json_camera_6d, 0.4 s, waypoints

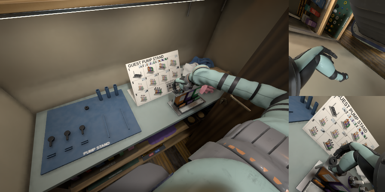R 201 -34 706, -1 68 73, -49 -64 59, 31, tips 13 17 105, 20 61 105, 5 61 105. L -302 758 481, 4 96 27, 42 23 -88, 39, tips 13 -4 104, 12 -75 105, 6 -36 62. Base. Head -31 46. Camera 1483, 2 -67 -74
{"right": {"position": [0.201, -0.034, 0.706], "rotation": [-0.873, 0.353, -0.337, -0.488, -0.640, 0.594], "gripper": 0.031, "thumb": [0.013, 0.017, 0.105], "index": [0.020, 0.061, 0.105], "middle": [0.005, 0.061, 0.105]}, "left": {"position": [-0.302, 0.758, 0.481], "rotation": [0.908, -0.145, 0.394, 0.418, 0.229, -0.879], "gripper": 0.039, "thumb": [0.013, -0.004, 0.104], "index": [0.012, -0.075, 0.105], "middle": [0.006, -0.036, 0.062]}, "base": [0.000, 0.000, 0.000], "head": [-0.548, 0.803]}

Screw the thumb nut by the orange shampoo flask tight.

{"right": {"position": [0.201, -0.036, 0.707], "rotation": [-0.184, 0.726, -0.663, -0.983, -0.144, 0.115], "gripper": 0.032, "thumb": [0.013, 0.018, 0.105], "index": [0.020, 0.062, 0.105], "middle": [0.005, 0.060, 0.105]}, "left": {"position": [-0.302, 0.758, 0.482], "rotation": [0.908, -0.146, 0.393, 0.417, 0.229, -0.879], "gripper": 0.039, "thumb": [0.013, -0.004, 0.104], "index": [0.012, -0.075, 0.105], "middle": [0.006, -0.036, 0.062]}, "base": [0.000, 0.000, 0.000], "head": [-0.547, 0.803]}
